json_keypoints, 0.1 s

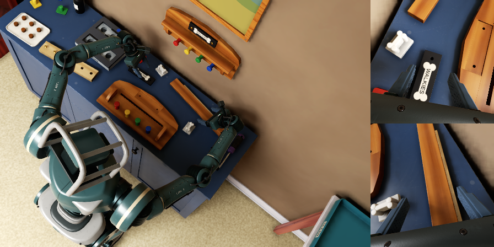R 652 -171 45, 11 67 -74, 99 -16 0, 87. L 620 209 71, 8 -51 -86, -99 -15 -1, 59. Base. Camera -149 -333 1671, 39 12 -91, 61 -78 16
{"right": {"points": [638.9, -251.0, 133.1, 599.2, -162.2, 44.9, 704.6, -179.7, 44.5]}, "left": {"points": [609.6, 269.5, 173.5, 580.3, 202.5, 70.4, 658.8, 214.6, 70.8]}, "base": [0.0, 0.0, 0.000]}

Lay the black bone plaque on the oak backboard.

{"right": {"points": [638.9, -251.1, 133.0, 599.2, -162.3, 44.8, 704.6, -179.8, 44.4]}, "left": {"points": [621.6, 280.2, 162.7, 587.5, 214.1, 60.4, 666.6, 220.6, 60.7]}, "base": [0.1, 0.0, 0.000]}
